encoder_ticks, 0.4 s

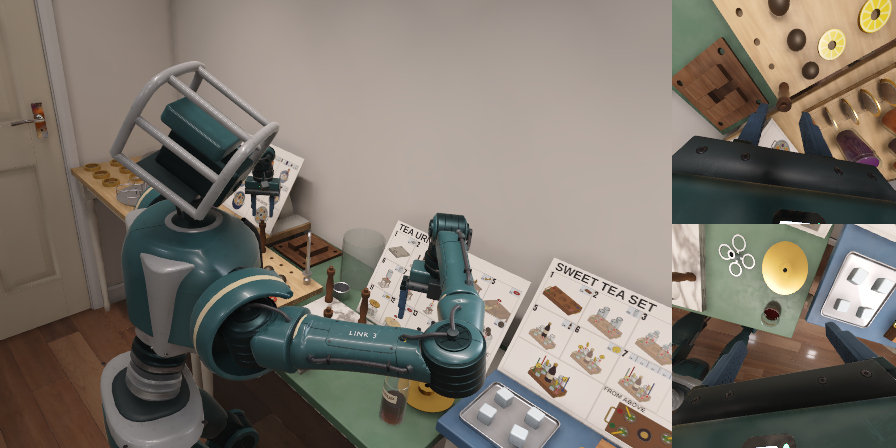R joints 105 52 -90 105 102 -98 12, 439 -233 285, 0 1 -100, 67 -74 0, 110. L joints 83 81 -83 78 -91 89 -126, 416 569 172, 0 0 -100, -84 54 0, 45. Torso joints 355. Base. Camera -192 -808 907, 49 74 -45, 85 -52 7
3245,2643,1019,3247,3210,930,2183,110,2990,2968,1100,2930,1015,3066,614,45,355,0,0,2048

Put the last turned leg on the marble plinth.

3245,2643,1019,3247,3210,930,2182,110,2964,2965,1090,2926,1018,3030,613,45,355,0,0,2048
